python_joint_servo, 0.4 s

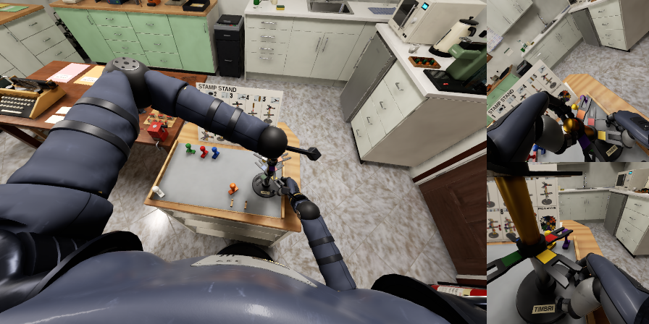R joints -14 12 -18 106 5 -37 55, 444 -93 29, 22 58 -78, 94 -34 1, 22, tips 18 21 124, 16 73 125, 6 44 73, -10 41 65, -21 40 59. L joints 92 12 -107 113 47 -78 101, 457 -50 239, 0 0 -100, -99 17 0, 22, tips 15 -28 124, 24 -65 125, 6 -64 125, -9 -40 59, -21 -40 54. Torso joints 877. Base. Head 8 57. Camera 118 10 715, 54 7 -84, 14 -99 0
right.servo_j([-0.248, 0.212, -0.318, 1.847, 0.087, -0.639, 0.952])
right.gripper.move(0.022)
right.move_thumb(0.018, 0.021, 0.124)
right.move_index(0.016, 0.073, 0.125)
right.move_middle(0.006, 0.044, 0.073)
right.move_ring(-0.010, 0.041, 0.065)
right.move_little(-0.021, 0.040, 0.059)
left.servo_j([1.604, 0.214, -1.871, 1.975, 0.827, -1.366, 1.765])
left.gripper.move(0.022)
left.move_thumb(0.015, -0.028, 0.124)
left.move_index(0.024, -0.065, 0.125)
left.move_middle(0.006, -0.064, 0.125)
left.move_ring(-0.009, -0.040, 0.059)
left.move_little(-0.021, -0.040, 0.054)
torso.move(0.877)
base.move(0.000, 0.000, 0.000)
head.move(0.139, 0.999)

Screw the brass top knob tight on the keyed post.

right.servo_j([-0.246, 0.210, -0.320, 1.825, 0.088, -0.635, 0.948])
right.gripper.move(0.024)
right.move_thumb(0.015, 0.020, 0.124)
right.move_index(0.015, 0.074, 0.125)
right.move_ring(-0.010, 0.041, 0.064)
right.move_little(-0.021, 0.040, 0.058)
left.servo_j([1.705, 0.371, -1.995, 1.933, 1.026, -0.694, 0.916])
left.gripper.move(0.007)
left.move_thumb(0.016, -0.042, 0.120)
left.move_index(0.022, -0.058, 0.123)
left.move_middle(0.006, -0.057, 0.122)
left.move_ring(-0.010, -0.042, 0.056)
left.move_little(-0.021, -0.041, 0.051)
torso.move(0.879)
